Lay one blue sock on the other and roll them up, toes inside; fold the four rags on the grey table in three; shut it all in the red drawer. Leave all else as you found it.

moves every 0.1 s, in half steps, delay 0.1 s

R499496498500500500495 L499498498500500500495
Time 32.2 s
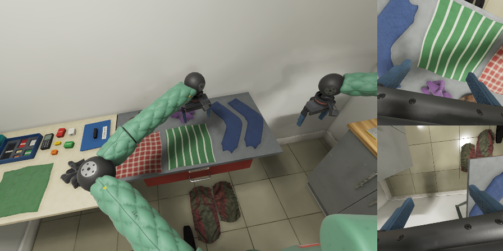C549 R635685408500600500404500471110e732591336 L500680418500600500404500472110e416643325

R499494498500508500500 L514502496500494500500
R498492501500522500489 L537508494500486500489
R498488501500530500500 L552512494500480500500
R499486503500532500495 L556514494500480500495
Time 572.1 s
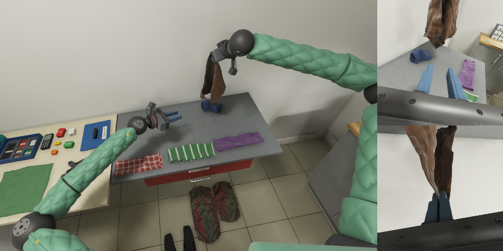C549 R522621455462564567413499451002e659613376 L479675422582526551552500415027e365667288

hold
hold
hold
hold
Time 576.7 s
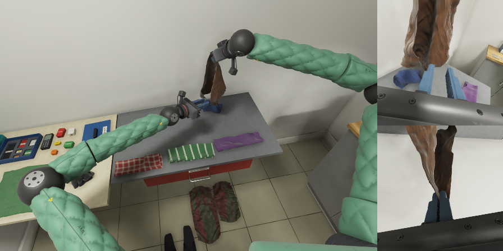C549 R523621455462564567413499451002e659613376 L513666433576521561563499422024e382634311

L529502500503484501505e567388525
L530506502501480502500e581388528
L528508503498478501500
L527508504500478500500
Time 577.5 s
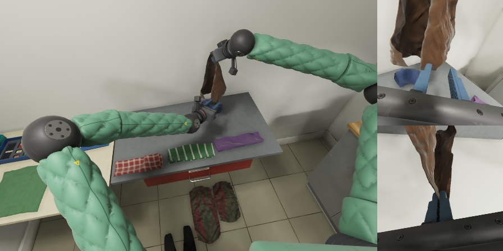C549 R523621455462564567413499451002e659613376 L525670435556520580582500443034e416588318

L501498497
hold
L498498497
hold
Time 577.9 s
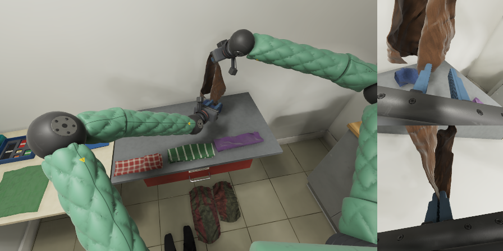C549 R522621455462564567413499451002e659613376 L526671435554521582583500445034e419586319

hold
hold
hold
hold
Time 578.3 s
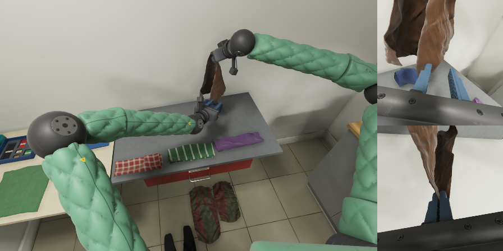C549 R523621455462564567413499451002e659613376 L526670435554521581583500445034e420585319

hold
hold
R507498500499510498500 L497494488500498500500e494514506
R516500502499520498500 L494494480500496500500e491510501
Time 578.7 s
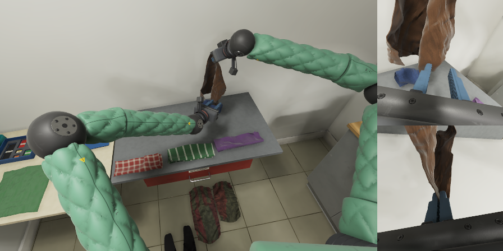C549 R523621455463564567412499452002e659613376 L526671434554521582583500445034e420586319

R514498500499524498500 L492492477500494500500e488510501
R516498499499524498500 L492492474500494500497e488512501
R517498501499522498500 L493494476e488512501
R518500502497524499500 L494494477500496500500e488512501
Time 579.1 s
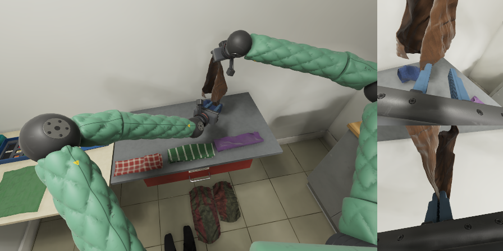C549 R527622456475565572405500468002e657610376 L524670430551521584585500448033e417585317

R518500502497526499500 L493492478500494500500e488512501
R517498501499524498500 L492494477e486512500
R516498499499524498500 L493494476500496500500e486514500
R518498498499524498500 L494492477500494500500e487514502
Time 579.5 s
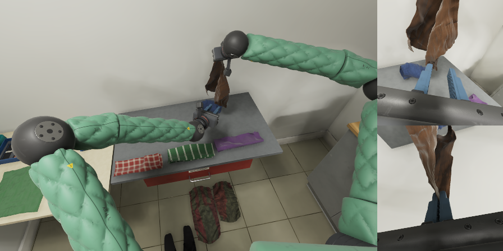C549 R531623457489567574401500486002e655608375 L523669425548521585587500451031e415584315

R522500500497524499500 L504496485500494500500e499512510
R527500504498524501500 L513496494500494500500e512510518
R529502504498524501500 L519498497498494501500
R528500503498524501500 L521498498498494501500
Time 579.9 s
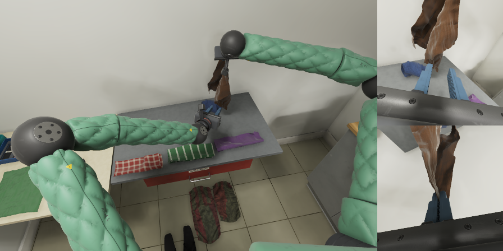C549 R537623458502568573400499504002e653606375 L525669423544521587589500455031e415584315

R527500501498526501500 L519496497500494500500
R524500501499526498500 L517496496499494498497
R524500501499524498500 L515498497499494498500
R524500501498524501500 L516498499498494501500
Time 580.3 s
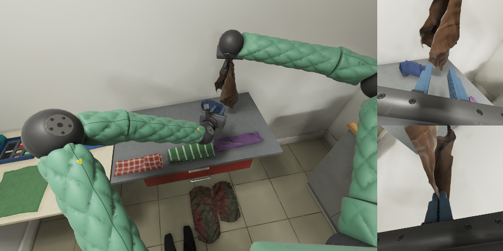C549 R543624459516569571403499523002e651604376 L529669423540522589591500459028e421581317

R526502499498524501500 L518498498498494501500
R529500500497524499500 L519496497500492500500
R527500501497524499500 L519496497500492500500
R524500501498524501500 L517496496498494501500
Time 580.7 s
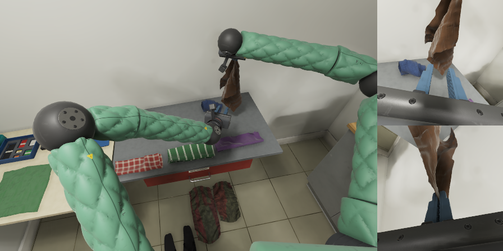C549 R549625460528570565408499540002e650604376 L533669423535523591593500464028e429578319

R524502501498524501500 L517498496498494501500
R526500499497524499500e483498507 L516498499500494500500
R523500499498524501500e478482500 L517496501500494500500
R518498498500524500500e475472495 L516496502498494501500
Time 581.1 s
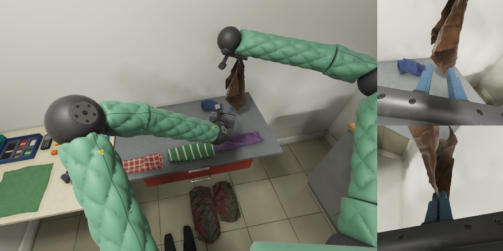C549 R555626461538572558417500556002e648603376 L537669423531524592595500468028e436575321

R518498498500524500500e472470494 L516496502498494501500
R516498499499524503500e471468493 L516496502498494501500
R517500501499524503500e471470493 L514498503497494499500
R518500498498524501500e469474494 L516498502497494499500
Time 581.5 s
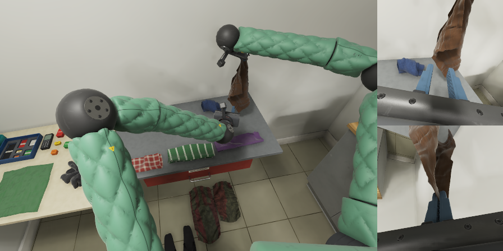C549 R559627461548573550429499570002e644595373 L541669424526526593596500473028e443573322

R518498498498524501500e471484500 L516498502498494501500
R518498498499524503500e471486503 L517496503498494501500
R518500498499524503500e468482499 L517496503497494499500
R518498498498524501500e470492506 L514498503497494499500
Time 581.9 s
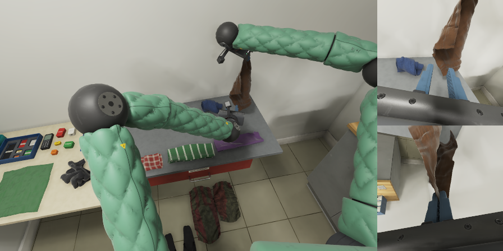C549 R564628461555574540442499582002e640588371 L545669425522528593597500477028e450571323

R515498497498524501500e474506512 L514498503498494501500
R513500498499524503500 L514496503498494501497
R516500499498524501500 L514496503498494501500e534502511
R518498498498524501500e472500509 L516496502498494501497e534502511
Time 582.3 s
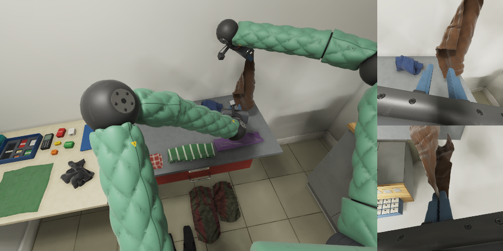C549 R567629462560575528459499591002e637587370 L548669427518530594598500481026e456569324

R517498496499524503500e469488501 L516498502497494499500e532504512
R514496496501522502500e472494504 L513498501
R505498497500512500500 L507496500500498500500
R501498497500504500500 L500498500500498500500
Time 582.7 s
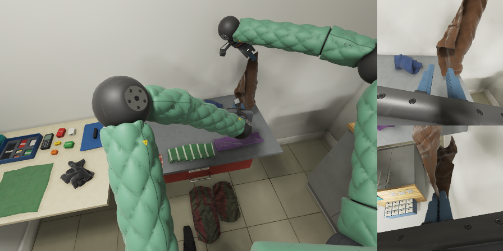C549 R571629462562576517474499597002e634584370 L551669427515531594599500485025e463568324

L499498498
hold
hold
hold
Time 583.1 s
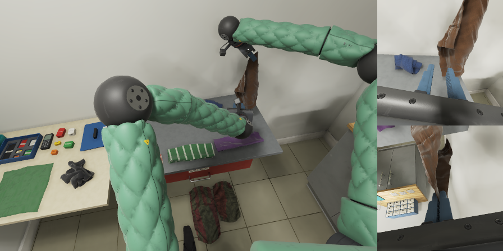C549 R571629462562576517475499597002e634584370 L552669428514531594599500485025e464568324

R496496498 L496496498
hold
L496496498
R498496497 L498496497
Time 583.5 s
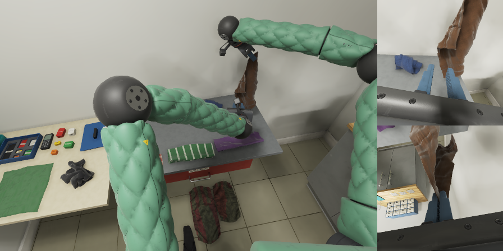C549 R571629462562576517475499597002e633584370 L551669428514531594599500485025e464568324

hold
hold
hold
hold
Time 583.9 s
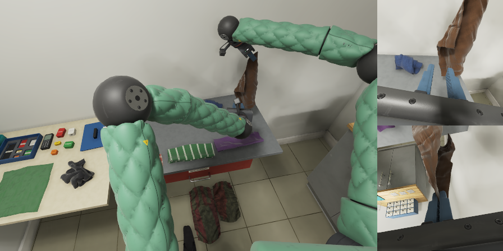C549 R571629462562576517475499597002e633584370 L551669428514531594599500485025e463568324

hold
hold
hold
hold
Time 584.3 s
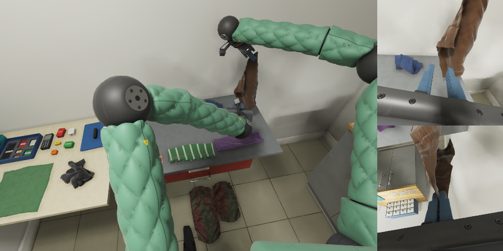C549 R571629462562576517475499597002e633584370 L551669428514531594599500485025e463568324

hold
hold
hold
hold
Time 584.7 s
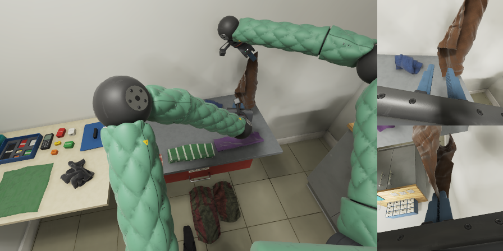C549 R571629462562576517475499597002e633584370 L551669428514531594599500485025e463568324

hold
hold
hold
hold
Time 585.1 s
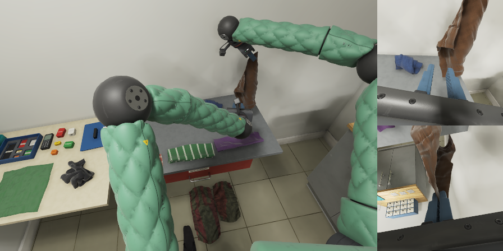C549 R571629462562576517475499597002e633584370 L551669428514531594599500485025e463568324

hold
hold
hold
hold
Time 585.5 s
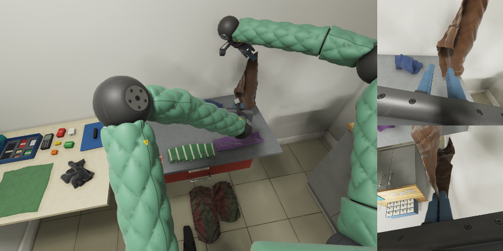C549 R571629462562576517475499597002e633584370 L551669428514531594599500485025e463568324

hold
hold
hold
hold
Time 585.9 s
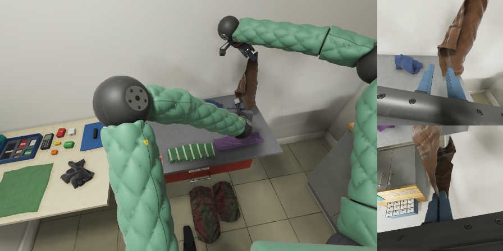C549 R571629462562576517475499597002e633584370 L551669428514531594599500485025e463568324

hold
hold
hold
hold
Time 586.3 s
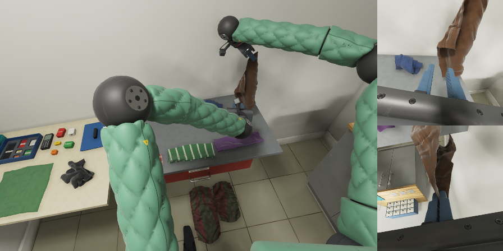C549 R571629462562576517475499597002e633584370 L551669428514531594599500485025e463568324

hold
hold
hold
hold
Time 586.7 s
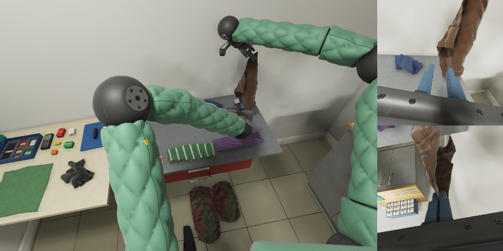C549 R571629462562576517475499597002e633584370 L551669428514531594599500485025e463568324

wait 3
L510494508501490504500
L519492518503480508500
L528492520504474509500e575516527
L526492521504474509500e553536539
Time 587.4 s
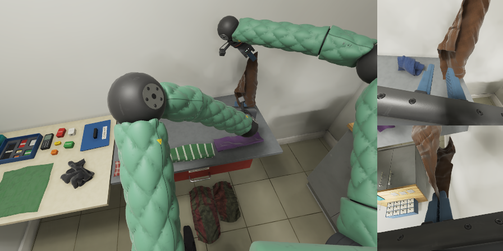C549 R571629462562576517475499597002e633584370 L554669431504530595600504495025e472567325

L522492522504474509500e537546545
L521492520504474509500e534552547
L522492519503476508500e534556547
L524492518503476508500e534560547
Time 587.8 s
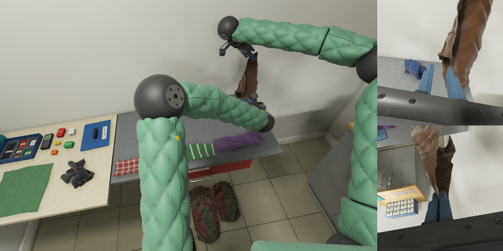C549 R571629462562576517475499597002e633584370 L559668436483528595598511515025e481573332

L526490517504476509500e535566549
R499496496 L524492518504476509500e537570548
L513496520502476511500e531570547
L505498518502478511500e523572545
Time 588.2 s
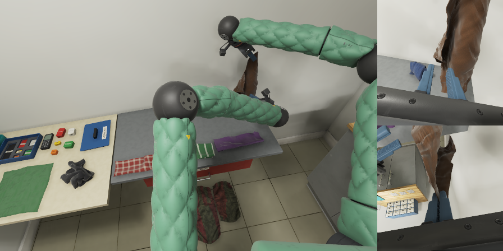C549 R571629462562576517475499597002e633584370 L565667440464524590593517533025e488584340

L501498519502480511500e521572542
L499500517502480511500e524570537
L502498518502480511500e539558529
L503498515502482511500
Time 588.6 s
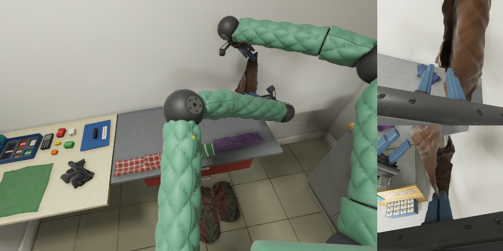C549 R571629462563576517475499597002e633584370 L565667445448520583585524547025e492597347

L503498508502488506500
hold
L496494498
hold
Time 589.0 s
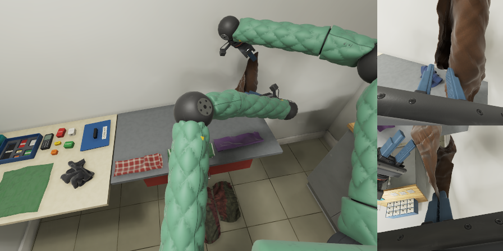C549 R571629462562576517475499597002e633583370 L566668447441518579580527554025e498601349

hold
hold
hold
L499498498
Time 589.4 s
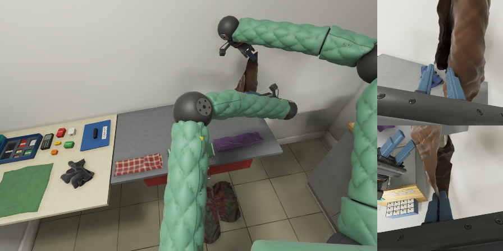C549 R571629462562576517475499597002e633583370 L566667447441518579580527553025e498600349

hold
hold
hold
hold
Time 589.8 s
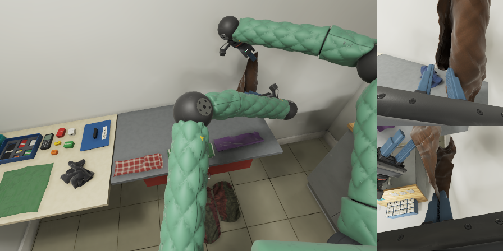C549 R571629462562576517475499597002e633583370 L566668447441518579580527553025e498601349

hold
hold
hold
hold
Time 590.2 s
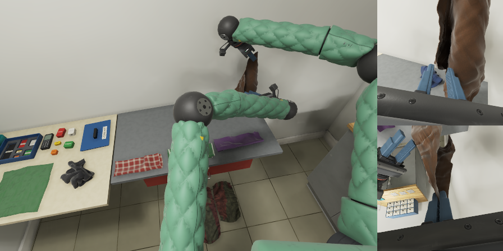C549 R571629462562576517475499597002e633583370 L566668447441518579580527553025e498601349

hold
hold
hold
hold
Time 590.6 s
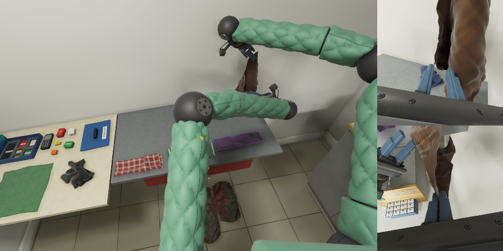C549 R571629462562576517475499597002e633583370 L566668447441518579580527553025e498601349

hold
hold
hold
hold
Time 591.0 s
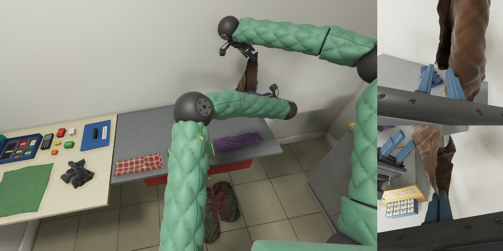C549 R571629462562576517475499597002e633583370 L566668447441518579580527553025e498601349

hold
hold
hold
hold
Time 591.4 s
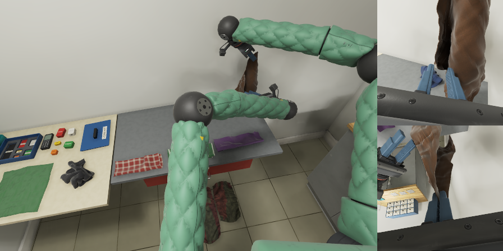C549 R571629462562576517475499597002e633583370 L566668447441518579580527553025e498601349

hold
L494494499
L491494501
L488494501
L489494502
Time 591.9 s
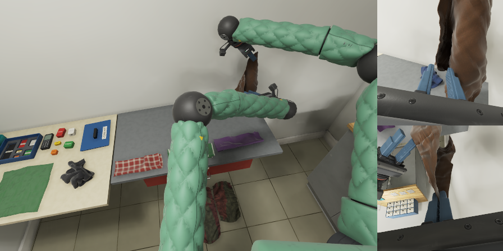C549 R571629462562576517475499597002e633583370 L565667448441518579580527553025e498600349

L488496508
L486498512
L487500513
L487500513
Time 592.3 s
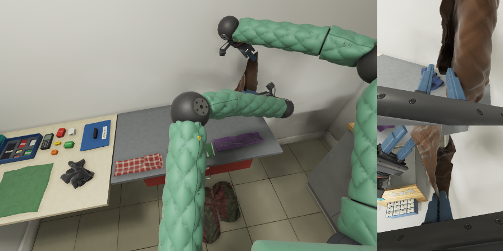C549 R571629462562576517475499597002e633583370 L563667450441518579580527553025e496601349

L486500514
L486500512e491534516
L492498506500500500497e493532514
Le499524510
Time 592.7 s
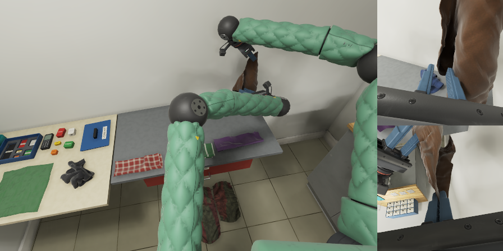C549 R571629462562576517475499597002e633584370 L560668453441518579580527553025e494603350

L499494498
hold
hold
hold
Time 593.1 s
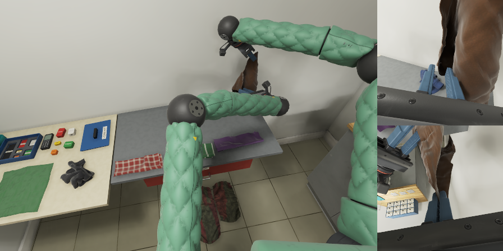C549 R571629462562576517475499597002e633584370 L560668454441518579580527553022e493604351

L499492498
L500486500
L500484500
L500486500
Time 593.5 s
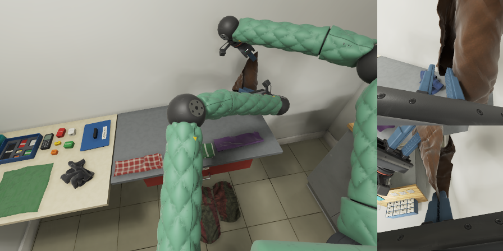C549 R571629462562576517475499597002e633584370 L560667454441518579580527553022e493604351

L500490500
hold
hold
hold
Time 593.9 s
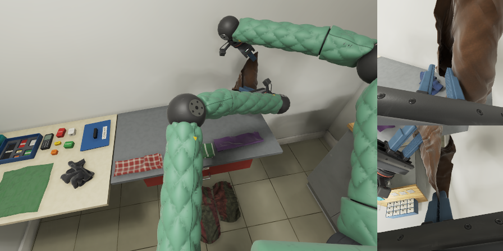C549 R571629462562576517475499597002e633584370 L560666455441518579580527553022e493603350

hold
hold
L497494495
hold
L498496497
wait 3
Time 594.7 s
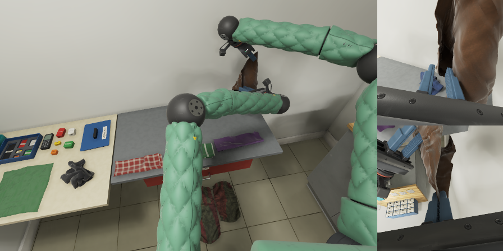C549 R571629462562576517475499597002e633584370 L560665454441518579580527553022e493603350

hold
L505494489502500499503
L509494482
L511492481
L511492481
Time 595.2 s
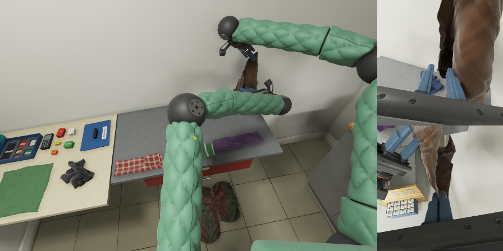C549 R571629462562576517475499597002e633584370 L561665452441517579580527553025e493602350

L511494481
L508494483
L504494488
hold
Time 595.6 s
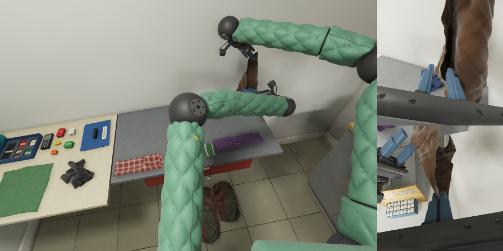C549 R571629462562576517475499597002e633584370 L564664449441517579580527553025e494602350

hold
hold
hold
hold
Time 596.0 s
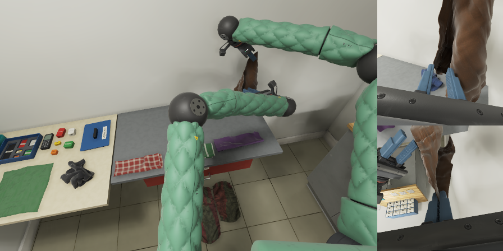C549 R571629462562576517475499597002e633584370 L564664449441517579580527554025e495601350

hold
hold
hold
hold
